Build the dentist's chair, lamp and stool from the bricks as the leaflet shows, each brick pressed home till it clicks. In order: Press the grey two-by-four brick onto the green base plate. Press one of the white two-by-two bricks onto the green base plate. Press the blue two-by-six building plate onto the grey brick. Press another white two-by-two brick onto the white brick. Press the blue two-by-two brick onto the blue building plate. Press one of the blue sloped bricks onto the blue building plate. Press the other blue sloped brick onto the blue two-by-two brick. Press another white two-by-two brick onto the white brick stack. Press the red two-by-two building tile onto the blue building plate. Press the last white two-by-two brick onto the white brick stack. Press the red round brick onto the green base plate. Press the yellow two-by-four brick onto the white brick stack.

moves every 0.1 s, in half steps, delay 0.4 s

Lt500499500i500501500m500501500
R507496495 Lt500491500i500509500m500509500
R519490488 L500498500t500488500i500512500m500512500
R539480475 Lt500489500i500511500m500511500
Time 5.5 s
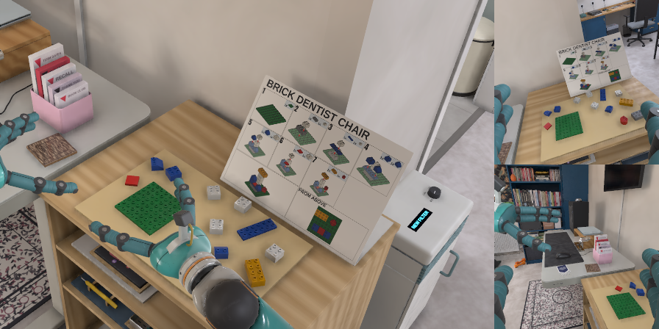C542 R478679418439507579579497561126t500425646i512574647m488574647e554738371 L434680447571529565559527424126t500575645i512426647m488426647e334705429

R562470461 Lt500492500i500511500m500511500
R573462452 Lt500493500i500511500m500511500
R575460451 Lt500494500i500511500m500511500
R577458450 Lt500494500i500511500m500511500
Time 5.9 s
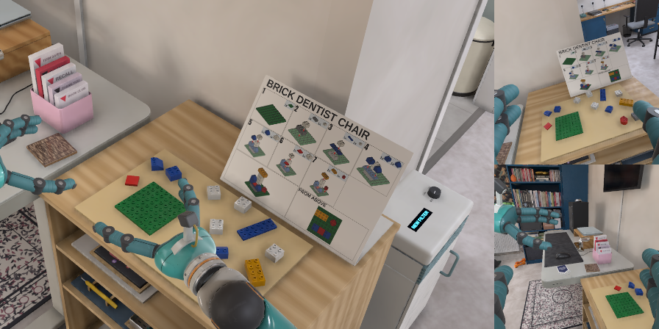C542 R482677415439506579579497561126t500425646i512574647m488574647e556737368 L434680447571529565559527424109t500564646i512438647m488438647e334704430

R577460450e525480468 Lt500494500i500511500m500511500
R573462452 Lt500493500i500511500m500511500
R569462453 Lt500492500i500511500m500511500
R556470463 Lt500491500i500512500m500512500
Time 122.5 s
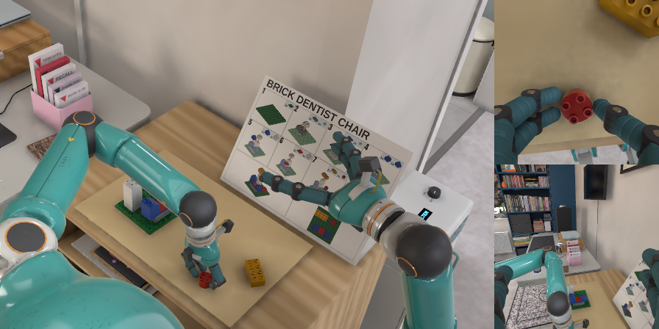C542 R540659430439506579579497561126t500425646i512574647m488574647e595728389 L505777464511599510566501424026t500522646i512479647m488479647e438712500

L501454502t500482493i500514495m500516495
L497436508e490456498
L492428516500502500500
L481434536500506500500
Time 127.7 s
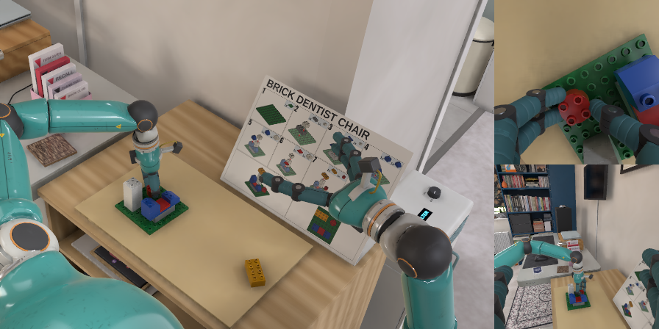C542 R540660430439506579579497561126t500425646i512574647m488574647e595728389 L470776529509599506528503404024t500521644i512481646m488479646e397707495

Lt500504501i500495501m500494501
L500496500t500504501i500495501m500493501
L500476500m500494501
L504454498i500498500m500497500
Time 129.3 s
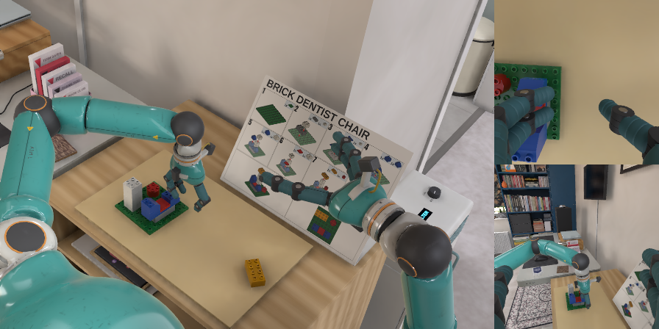C542 R540659430439506579579497561126t500425646i512574647m488574647e595728389 L494762506503599514577507436045t500531646i512470647m488469646e416704499

L576504429508448494500e604500478
L576506429508448494500
L576508429508446494500
L572512433508450492500
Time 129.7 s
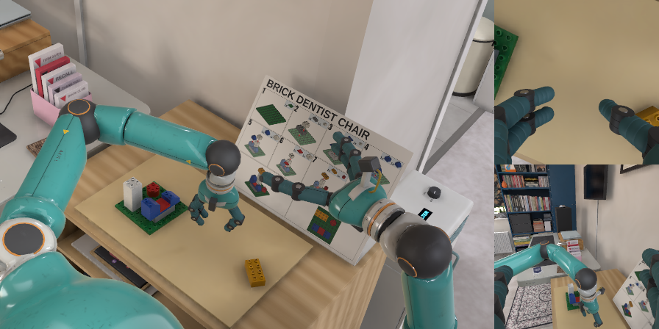C542 R540659430439506579579497561126t500425646i512574647m488574647e595728389 L513763489498598520597507476045t500531646i512470647m488469646e442705499

L552524452506466493500
L526534474505482496500
L508526492
L502510499500498500500
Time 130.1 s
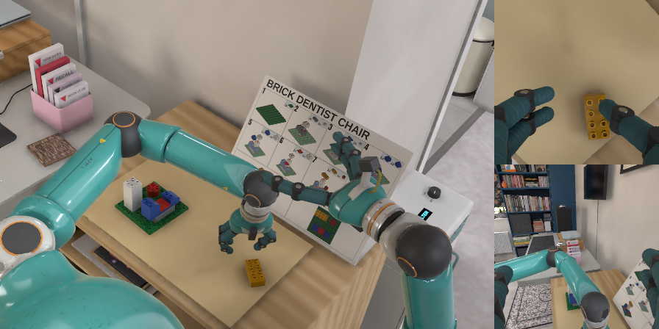C542 R540660430439506579579497561126t500425646i512574647m488574647e595728389 L529765473494597525599502515045t500531646i512470647m488469646e465706491

hold
hold
L498514501503500501500
L499528503505500502500
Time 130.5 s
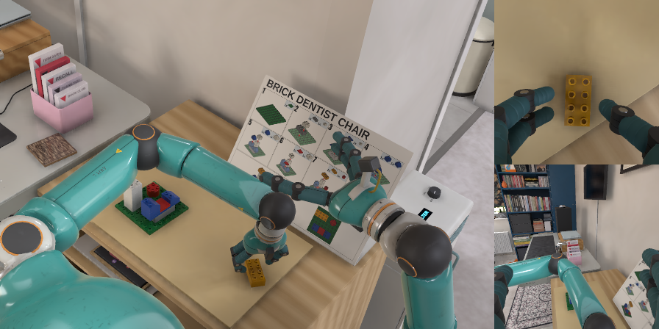C542 R540659430439506579579497561126t500425646i512574647m488574647e595728389 L532770470493596527597500523045t500531646i512470647m488469646e469709488

L501534502
L500532500
L499520498
hold
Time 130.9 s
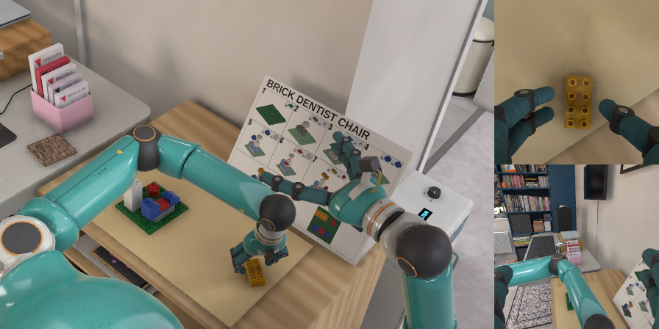C542 R540659430439506579579497561126t500425646i512574647m488574647e595728389 L532773470492596528597501523045t500531646i512470647m488469646e470710488

L500500500
hold
Lt500496500i500504500m500504500
Lt500488500i500512500m500512500
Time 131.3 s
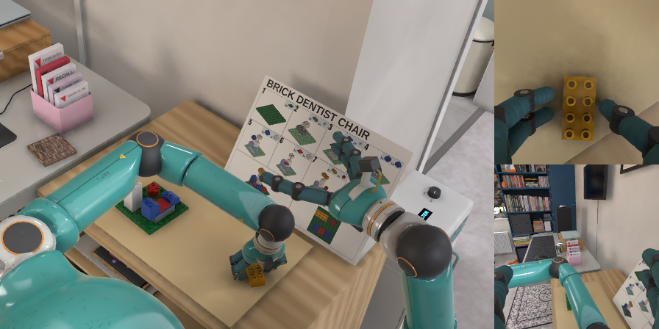C542 R540659430439506579579497561126t500425646i512574647m488574647e595728389 L532777470492595529597501523045t500531646i512470647m488469646e471712487

Lt500488500i500512500m500512500
Lt500496499i500503499m500503499
Lt500488495i500509496m500508497
Lt500477490i500517493m500517494
L500496500t500472487i500523492m500522492
L498476501i500522492
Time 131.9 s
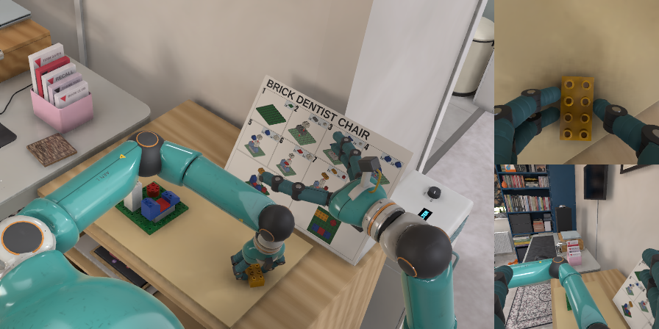C542 R540659430439506579579497561126t500425646i512574647m488574647e595728389 L532777470492596529597501523028t500523646i512478647m488478647e471712487

L493456505500502500500t500473487i500522492m500522492
L471448519498510501500i500522492
L447450533496520500500
L427460548496528500500
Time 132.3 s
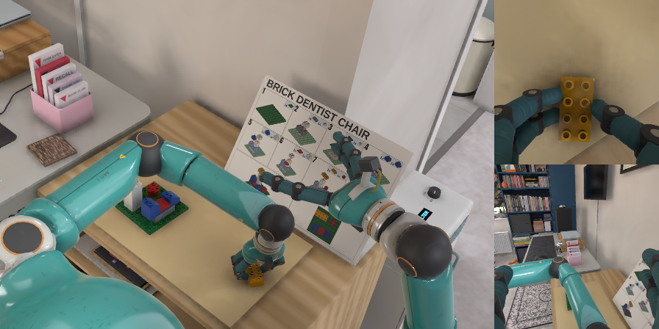C542 R540659430439506579579497561126t500425646i512574647m488574647e595728389 L532777470492596529597501523025t500521645i512478646m488478646e471712487

L416472553496532502500
L412476554498532501500
L414476553497532499500e384478523
L414476553498532501500
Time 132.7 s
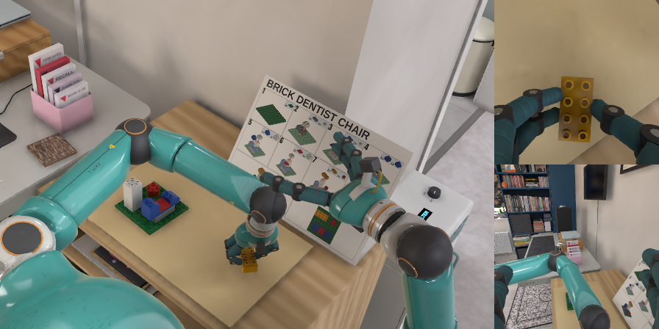C542 R540659430439506579579497561126t500425646i512574647m488574647e595728389 L526767474494596528599501516025t500521644i512479646m488479646e462707492

L412474554498534501500
L414474553498534501500
L413478556500532500500
L413476556500532500500
